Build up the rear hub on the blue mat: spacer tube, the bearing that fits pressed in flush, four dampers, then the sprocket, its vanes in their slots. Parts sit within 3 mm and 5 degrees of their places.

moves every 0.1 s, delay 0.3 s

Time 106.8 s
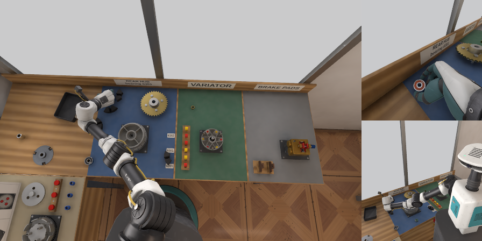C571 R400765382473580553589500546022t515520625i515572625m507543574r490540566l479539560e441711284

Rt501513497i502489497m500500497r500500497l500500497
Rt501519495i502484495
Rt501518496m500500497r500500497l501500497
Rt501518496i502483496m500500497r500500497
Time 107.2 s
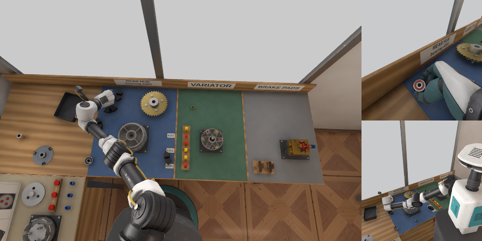C571 R400765382473580553589500546020t515521624i515569626m507543574r490540566l479539559e441711284

Rm500500497l501501498
Rm500500497r500500497l500500498
hold
R501497498m500500497r500501497l500500498
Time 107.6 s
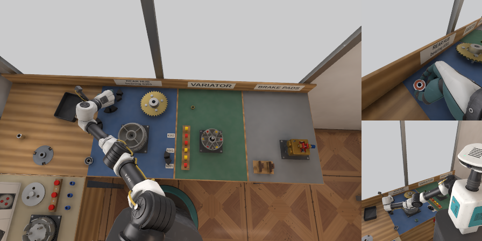C571 R400765382473580553589500546018t515523624i515569625m507543569r490540561l479540556e441711284

hold
Rm500500497l500501498
Rm500501498r499501498
hold
R503492496
R506482493500499500500m500501499r500502499l500501499
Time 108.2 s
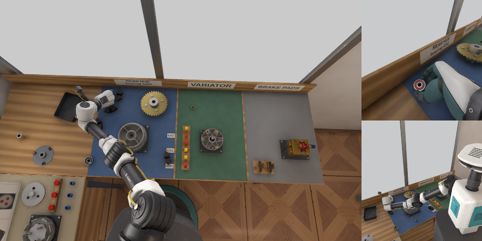C571 R400765382473580553589500546018t515523624i515569626m507544564r490541557l479541552e441711284

R510476487499497500500
R514476480499495500500
R516479476499495499500
R518479474499494499500
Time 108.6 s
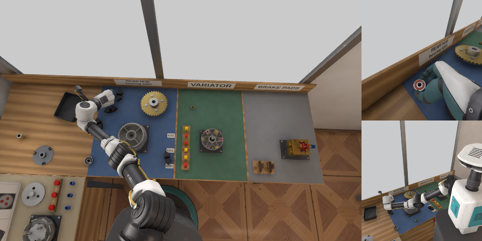C571 R402761380472580553588500547019t515523624i515569626m507545563r490543556l478542551e444714283

R520479469498493499500
R524481463498492499500
R528482459498491498500
R530483456498489498500
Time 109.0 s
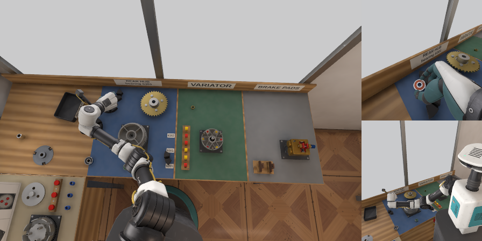C571 R408753370469581549584500554019t515523624i515569626m507545563r490543555l478542551e459724280

R531484455498489498500
R532486453497489498500
R531488454497489498500
R531490454498489497500
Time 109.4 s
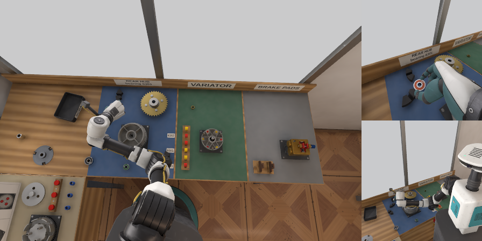C571 R420746353464584542576500565019t515523624i515569626m507545563r490543555l478542551e480731276

R531492453498489497500
R530493453498490498500
R526498459498491498500
R521502467498492498500
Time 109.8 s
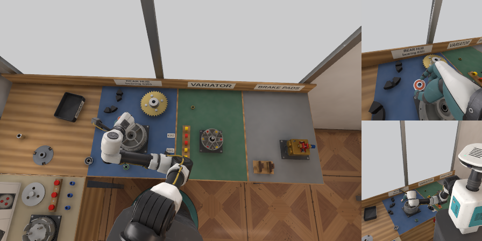C571 R433742333461586533565499576019t515523624i515569626m507545563r490543555l478542551e503730273

R512505479
R503506491500498499500
R498505498
R497503500500500500500
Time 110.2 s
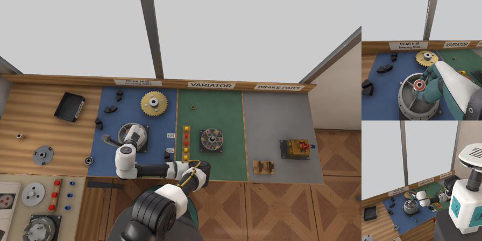C571 R444742317460588526554500584019t515523624i515569626m507545563r490543555l478542551e522725268

R498501499
R499500499
hold
hold
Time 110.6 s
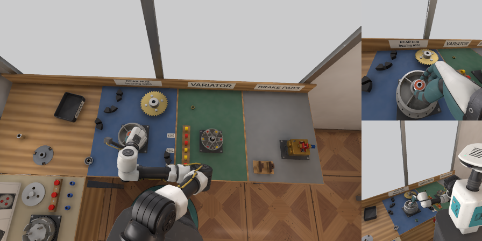C571 R444744317460588526554500584019t515523624i515569626m507545563r490543555l478542551e524726265

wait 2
R497499499
R496500499
R496500499
hold
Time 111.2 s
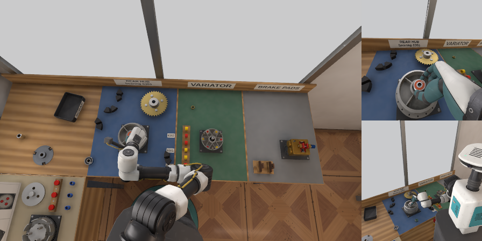C571 R444744317460588526554500584019t515523624i515569626m507545563r490543555l478542551e524725265

hold
hold
R498500499
R498501500
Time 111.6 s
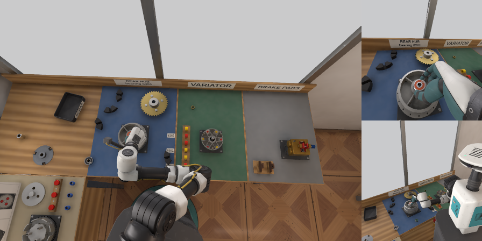C571 R443745317460588526554500584019t515523624i515569626m507545563r490543555l478542551e523727263

R498501500
R498501499
R497502499500500501500
R497501499501500502500
R498501499502500504500
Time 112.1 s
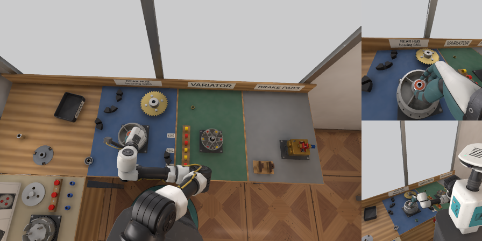C571 R443745317460588526554500584019t515523624i515569626m507545563r490543555l478542551e523727263

R498501499503500505500
R498501499
R497501499501500501500
hold
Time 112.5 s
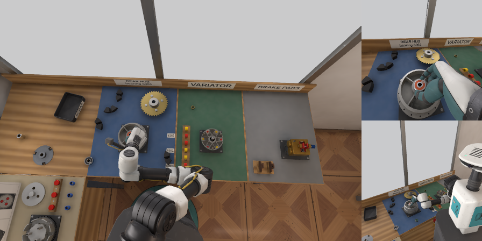C571 R443746317456586528554500584019t514523624i515569626m507545563r490543555l478542551e524726262

hold
Rt502512498i502486497
Rt501504499i501495499
Rt500499500i500501500
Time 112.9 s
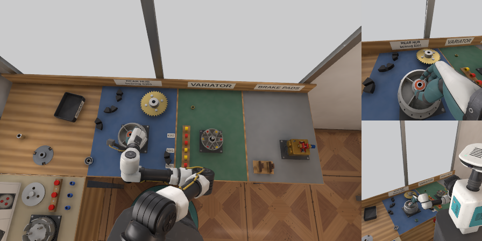C571 R443746317455584529554500584019t514523624i515569626m507545563r490543555l478542551e525726261

Rt500497500i500503500
Rt500495500i500505500
Rt501495500i500507500m500499505r500498504l500498504
Rt501498500m500498507l500499503
Rm500498508r500498507l501498505
R499498499i500499500m499500506r500500504l501500503
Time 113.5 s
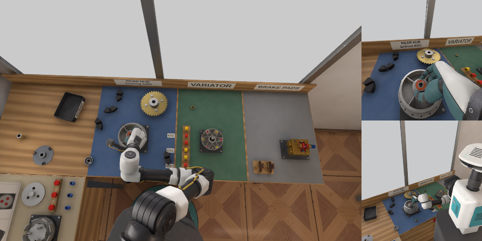C571 R443746317455584529554500584024t514520624i515572625m507545563r490543555l478542551e525726261

R499496498500503500500r500500502l500500503
R499494497501507500500m500501502r500500502l500500502
R498492496501510500500
R498491496500512500500m500500501r500500502l500500501
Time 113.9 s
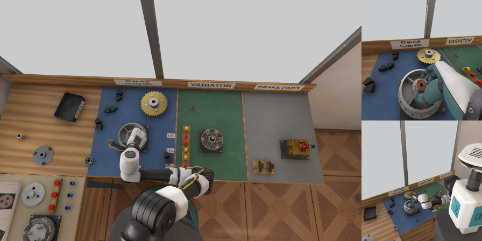C571 R443746317455584529554500584027t515518624i515577626m506543572r490541562l479540556e525726261

R498492497500511500500r500500502l501500501
R498493497500510500500
R498494497500508500500r500499501
R498495498500506500500l500499501
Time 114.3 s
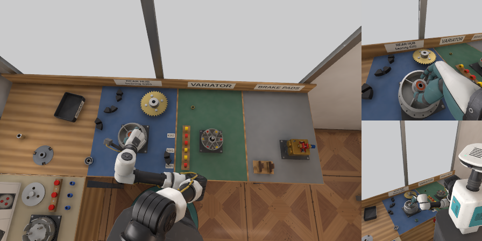C571 R443744316459584535564500576027t515518624i515576626m506544574r490541564l478540558e516733254

hold
R499498499
hold
hold
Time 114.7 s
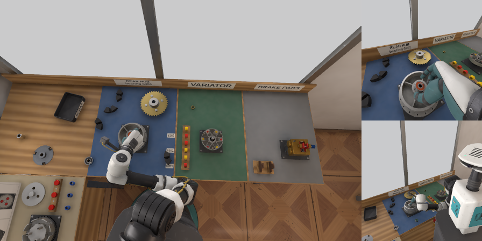C571 R443742316463584539573500568027t515518624i515576626m506544574r490540566l479539559e508737251

hold
R499499499501501500500
hold
R499499499500500500500
R499498500
hold
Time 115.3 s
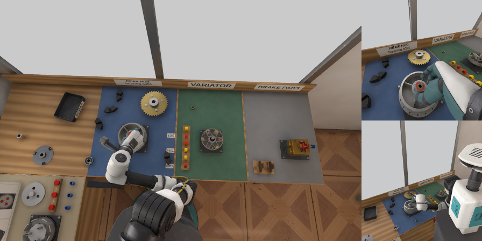C571 R443741316463584540574500568027t515518624i515576626m506544574r490540566l479539560e507737250

hold
hold
Rt516508501i500511500m500499504r500500501
Rt540526494i502533495m499509530r499501517l500499504
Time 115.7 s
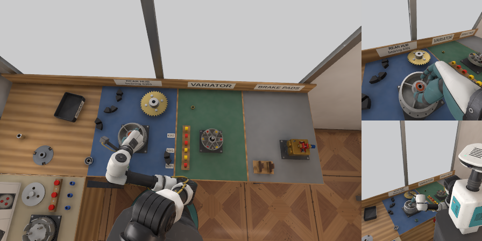C571 R443741316463584540574500568027t515518624i515576626m506544574r490540566l479539560e507737251

Rt551547478i507553482m497551551r496527548l497508529
Rt535561461i509545479m498596530r493579545l487544544
Rt500562456i509529480m500593497r494597513l478573525
Rt485541469i505514488r496572482l485569497
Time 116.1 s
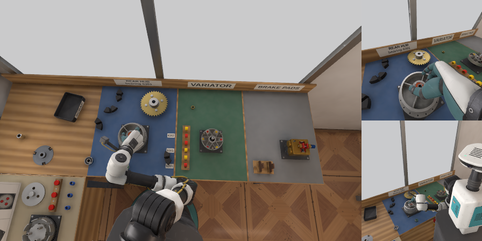C571 R443741316463584540574500568025t545534622i516600623m505546596r490539578l479538563e507737251

Rt489515490i502506495r500521489l495532489
Rt499498503i497491509m500500499r500503498l500509493
Rt498485511i491461525m499458518r501475514l500495503
Rt488472513i491429526m500412503r504432510l506466511
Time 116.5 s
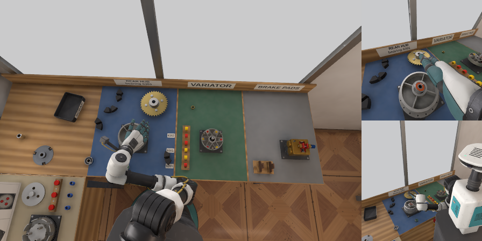C571 R443741316463584540574500568027t560602574i526640600m505648608r483638604l459612595e507737251

Rt475461507i496427513m502408466r506410475l515432494
Rt468460495i500447499m502446452r505436449l516436465
Rt476471492i501476496m502484467r503475458l504464461
Rt488485495i501491498
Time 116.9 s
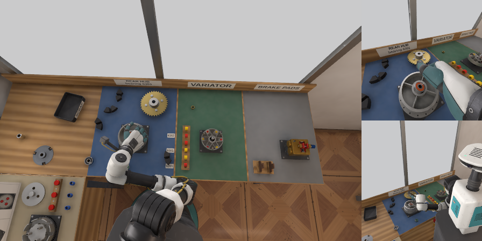C571 R443741316463584540574500568000t551581588i516586628m504577620r486584619l466590603e507737251

Rm500499495r501499494l503500491
R498499499t498498499i500497499r500500495l502500495
R494501499t498498499m500500499
R490503499
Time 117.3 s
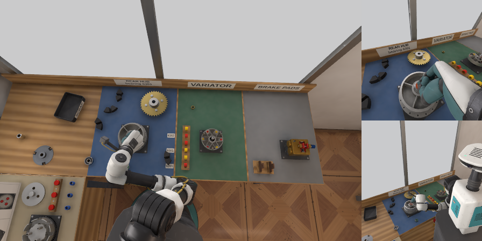C571 R443741316463584540574500568000t524546582i517550625m506544576r490540570l476538564e507737251

R491504499
R495505499t499500500
R498504499
R499503500
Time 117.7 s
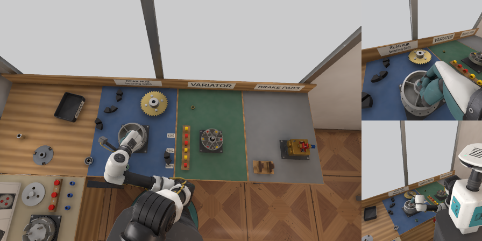C571 R441742316463584540574500568000t522544581i517547624m506544574r490540566l478538560e505738249

R497502500
R495501499
R494500499
R494499499
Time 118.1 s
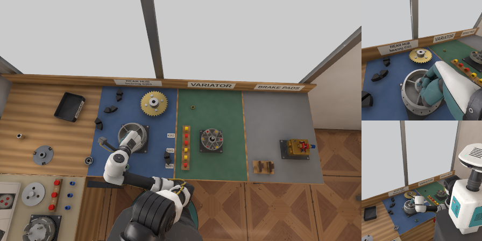C571 R440744316463584540574500568000t521544581i517546624m506544574r490540566l478538560e504738248

R494499500
R495498500
R497495499
R501493498
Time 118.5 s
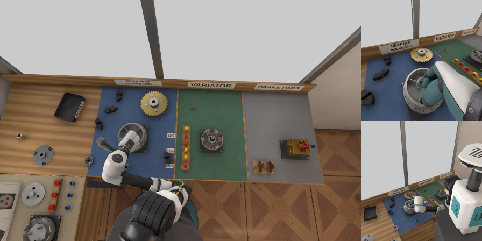C571 R438745316463584540574500568000t521544581i517547624m506544574r490540566l478538560e502739247

R510493493
R520494487
R525494484
R525494485
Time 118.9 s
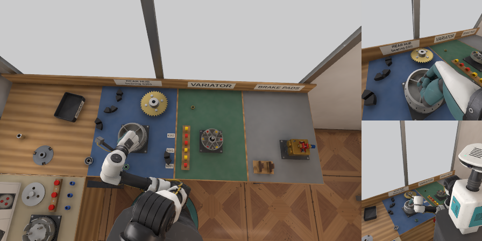C571 R438743316463584540574500568000t521544581i517547624m506544574r490540566l478538560e500739247

R515496490
hold
hold
hold
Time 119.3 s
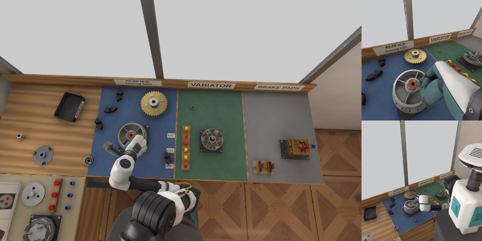C571 R447741311463584540574500568000t521544581i517547624m506544574r490540566l478538560e511737244

R499499499
R498499501
R487501515
R476503529
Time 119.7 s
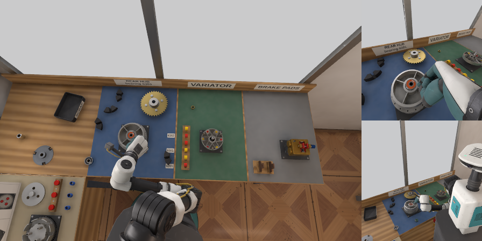C571 R448741310463584540574500568000t521544581i517547624m506544574r490540566l478538560e512736243

R480504524
R491505509
R498504499
R499502498
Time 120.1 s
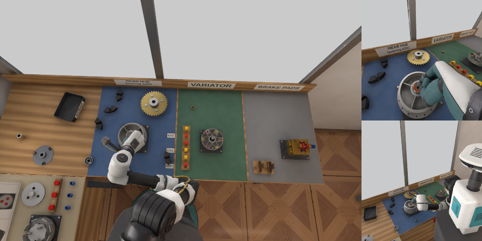C571 R443742318463584540574500568000t521544581i517547624m506544574r490540566l478538560e509736251

R499501500
R498500502
R498500504
R497499504
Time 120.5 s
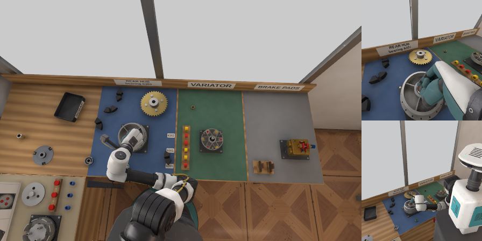C571 R442744319463584540574500568000t521544581i517547624m506544574r490540566l478538560e508736253

R497499503
R497498502
R498495501
R500493498
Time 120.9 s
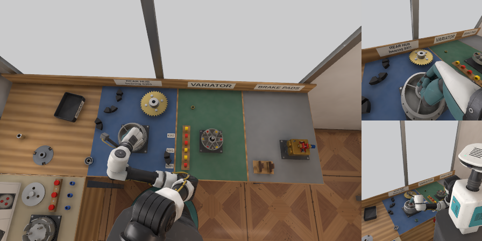C571 R441745320463584540574500568000t521544581i517547624m506544574r490540566l478538560e508735255

R506492488
R513494478
R517495472
R516495473
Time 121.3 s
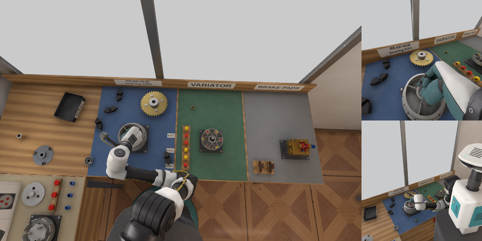C571 R442743320463584540574500568000t521544581i517547624m506544574r490540566l478538560e508735257

R510496483
hold
hold
hold
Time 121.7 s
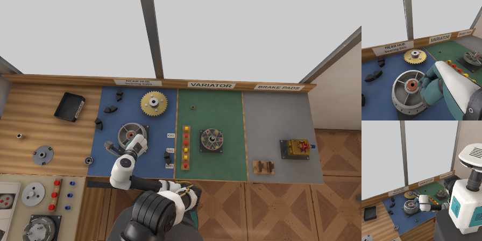C571 R448741310463584540574500568000t521544581i517547624m506544574r490540566l478538560e512736245

hold
hold
hold
hold
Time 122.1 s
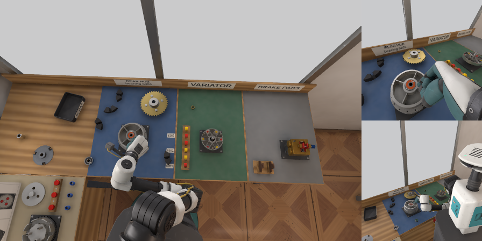C571 R449741310463584540574500568000t521544581i517547624m506544574r490540566l478538560e513736243

R498499499
hold
R498499498
hold
hold
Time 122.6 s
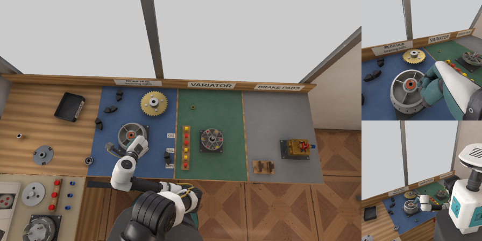C571 R449741310463584540574500568000t521544581i517547624m506544574r490540566l478538560e512736243

hold
R488501517
R478503531
R482504526
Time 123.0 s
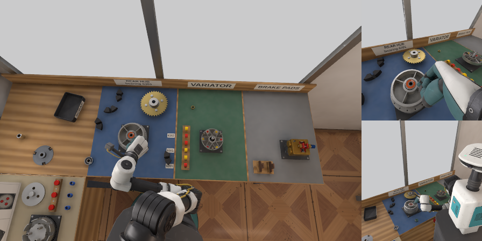C571 R449741309463584540574500568000t521544581i517547624m506544574r490540566l478538560e512736242

R492505509
R498504499
R499502498
R500501500
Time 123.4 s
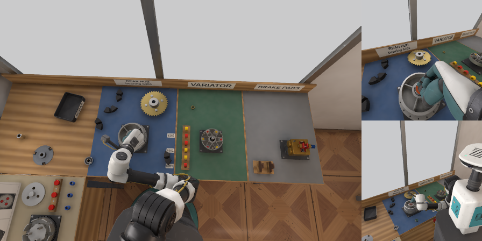C571 R443742318463584540574500568000t521544581i517547624m506544574r490540566l478538560e509735254

R499500502
R499500504
R498499504
R498499503
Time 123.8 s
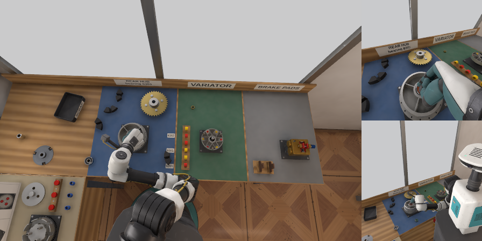C571 R443744319463584540574500568000t521544581i517547624m506544574r490540566l478538560e509735254

R498498502
R499495501
R500493498
R504493488
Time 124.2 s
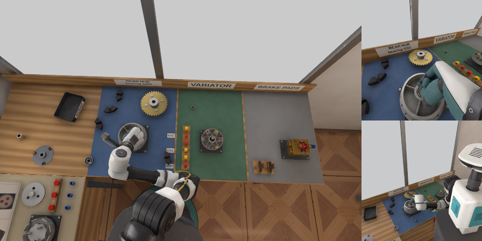C571 R443745321463584540574500568000t521544581i517547624m506544574r490540566l478538560e510734257

R510494478
R513494472
R513494472
R508496482
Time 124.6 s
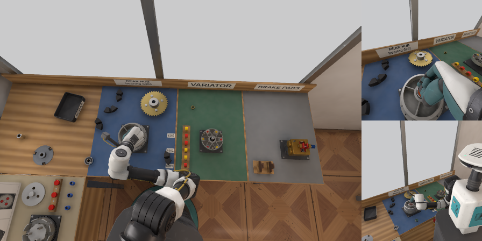C571 R443743320463584540574500568000t521544581i517547624m506544574r490540566l478538560e510734256

hold
R498500500
hold
hold
